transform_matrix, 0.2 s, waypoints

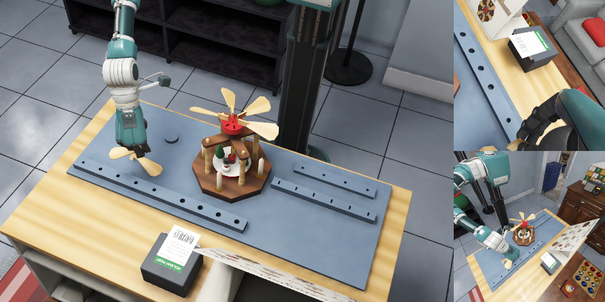R 623 -246 963, -22 -4 -97, 84 49 -21, 0, tips 15 40 124, 23 53 125, 7 55 125, -10 42 56, -22 41 52. Base. Camera 1282 279 1948, -58 -25 -78, -41 91 1
matrix: -0.488 0.844 -0.221 0.623 0.870 0.492 -0.039 -0.246 0.076 -0.212 -0.974 0.963; gripper: 0.000; thumb: 0.015 0.040 0.124; index: 0.023 0.053 0.125; middle: 0.007 0.055 0.125; ring: -0.010 0.042 0.056; little: -0.022 0.041 0.052
base: 0.000 0.000 0.000

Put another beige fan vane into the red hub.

matrix: -0.584 0.787 -0.198 0.617 0.810 0.579 -0.089 -0.199 0.044 -0.212 -0.976 0.990; thumb: 0.017 0.053 0.120; index: 0.022 0.047 0.123; middle: 0.006 0.050 0.123; ring: -0.011 0.042 0.056; little: -0.021 0.040 0.052
